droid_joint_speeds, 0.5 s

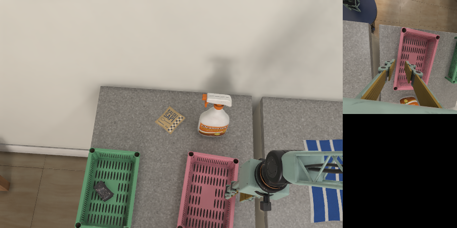R joints -38 31 127 31 17 14, 504 434 970, 2 20 -98, 9 98 20, 38. Torso joints 156. Base. Camera 181 649 2221, 43 1 -90, 7 -100 2

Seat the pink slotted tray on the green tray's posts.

[0.00, 0.11, 0.02, 0.27, -0.11, -0.28, 0.78, 0.000, 0.000, 0.000, 0.000]
